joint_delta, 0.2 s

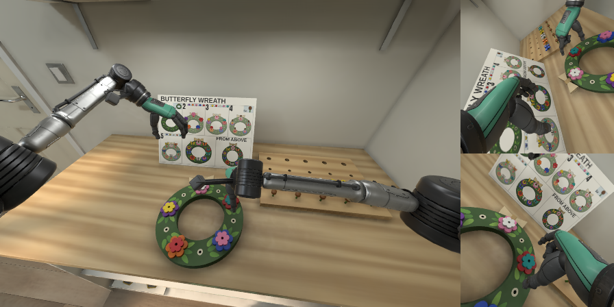R joints 78 31 -85 119 35 -84 79, 451 17 68, 2 4 -100, 99 15 2, 60, tips 15 -5 125, 15 97 125, 7 43 74, -10 40 66, -22 39 60. L joints 88 37 -60 50 103 -90 -69, 620 251 177, 0 0 -100, -14 99 0, 78, tips 15 0 124, 21 -93 125, 4 -93 125, -12 -93 122, -27 -91 108. Torso joints 239. Base. Head 3 32. Camera 148 5 482, 78 4 -63, 5 -100 -1

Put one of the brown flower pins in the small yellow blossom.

R527555513526544517468484t500511500i500487500m500500500r500500499l500500500 L502500500502500499502501t500500500i500500500m500500500r500500500l499497498 T499 B500500500
